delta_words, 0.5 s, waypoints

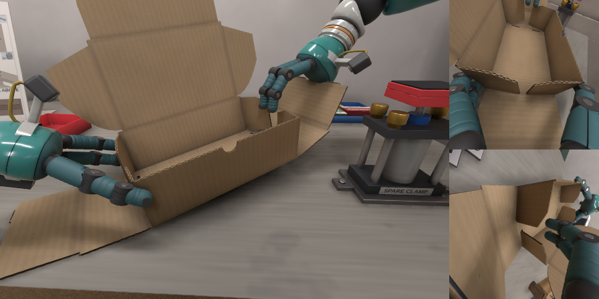R 103 119 370, -56 76 -31, -67 -64 -37, 69, tips 0 -44 142, 12 42 144, -12 42 144. L -124 158 252, 82 45 36, 47 -16 -87, 126, tips 0 88 138, 12 -84 141, -12 -80 144. Base. Head -22 27. Camera 201, 0 45 89, 100 0 0

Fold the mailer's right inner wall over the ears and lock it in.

R left 41 up 25 near 22 tipaway 0 close 9t500504500i500499499m500500500 L right 6 away 4 tipaway 0t500496503i500504502m500501500 B500500500
